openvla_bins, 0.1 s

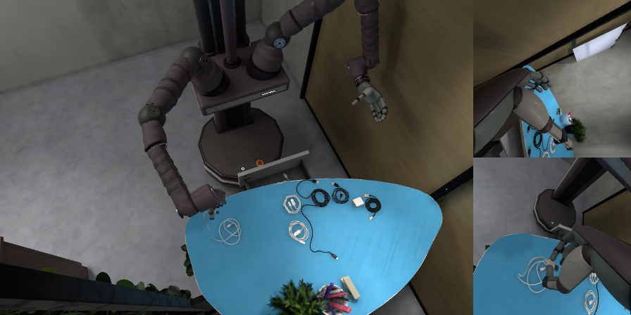R -94 228 1247, 8 75 66, 8 -67 74, 2, tips 16 28 122, 17 53 124, 7 38 66, -9 37 58, -23 36 52. L 549 -197 1267, -41 79 -46, -88 -47 -1, 114, tips 15 24 137, 21 -109 141, 4 -109 141, -13 -110 136, -28 -111 118. Camera 2103, -6 -45 -89

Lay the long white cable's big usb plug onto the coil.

139 123 136 134 141 139 0 128 128 128 128 128 128 128 128 128 128 128 128 128 128 128 128 128 128 128 128 128 255 128 128 128 128 128 128 128 128 128 128 128 128 128 128 128
